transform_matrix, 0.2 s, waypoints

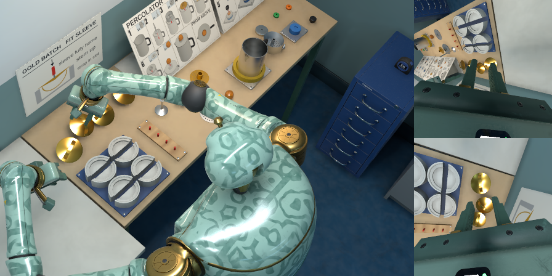R 630 -6 1040, 22 19 -96, 85 45 29, 36. L 500 199 1085, 1 -57 -82, 48 72 -50, 24. Base. Camera -170 637 2559, 26 -48 -84, -76 -64 13
right matrix: -0.486 0.846 0.221 0.630 0.872 0.451 0.190 -0.006 0.061 0.285 -0.957 1.040; gripper: 0.036
left matrix: -0.878 0.479 0.009 0.500 0.389 0.724 -0.570 0.199 -0.280 -0.497 -0.822 1.085; gripper: 0.024
base: 0.000 0.000 0.000

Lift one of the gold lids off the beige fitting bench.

right matrix: -0.410 0.873 0.264 0.655 0.910 0.370 0.190 0.012 0.068 0.318 -0.946 1.041
left matrix: -0.878 0.479 0.010 0.500 0.388 0.724 -0.570 0.199 -0.280 -0.497 -0.822 1.085
